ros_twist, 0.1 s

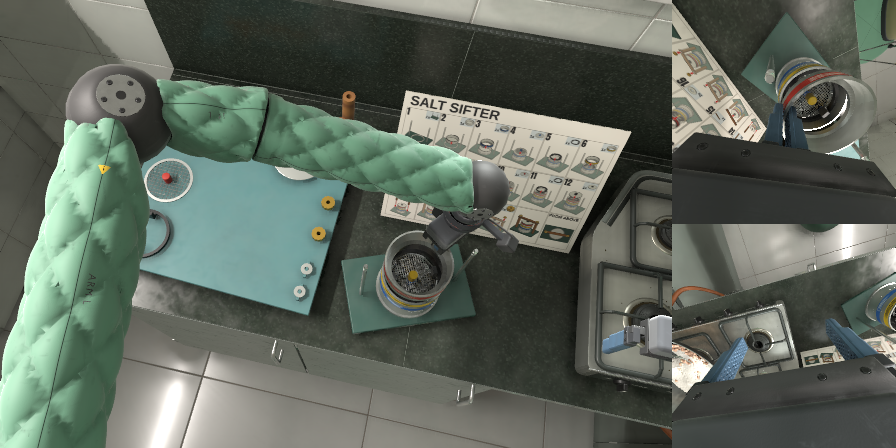R 548 -424 304, 0 0 -100, 0 100 0, 110. L 699 -114 178, -7 5 -100, -79 61 9, 6. Camera 333 3 1088, 37 9 -93, 24 -97 0

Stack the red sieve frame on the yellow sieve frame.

right_twist: {linear: {x: 0.000, y: -0.001, z: 0.000}, angular: {x: 0.00, y: 0.00, z: 0.00}}
right_gripper: {position: 0.110}
left_twist: {linear: {x: 0.001, y: 0.002, z: -0.026}, angular: {x: 0.00, y: 0.00, z: 0.00}}
left_gripper: {position: 0.000}
